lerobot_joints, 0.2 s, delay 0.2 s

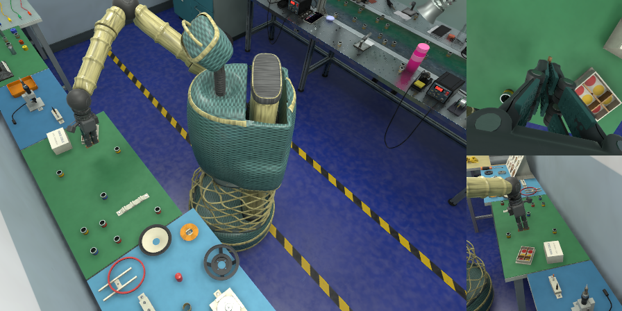R joints 125 20 67 111 112 63 37, 627 108 894, 11 11 -99, 71 -70 0, 2. Torso joints 443. Camera -46 938 1987, 3 -58 -81, -100 -5 1
{"j1.pos": 124.6, "j2.pos": 19.7, "j3.pos": 67.2, "j4.pos": 111.3, "j5.pos": 112.2, "j6.pos": 63.4, "j7.pos": 37.2, "grip.pos": 2, "t1.pos": 442.9}

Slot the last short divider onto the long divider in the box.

{"j1.pos": 126.8, "j2.pos": 22.9, "j3.pos": 62.2, "j4.pos": 109.9, "j5.pos": 112.1, "j6.pos": 63.9, "j7.pos": 48.9, "grip.pos": 0, "t1.pos": 442.8}
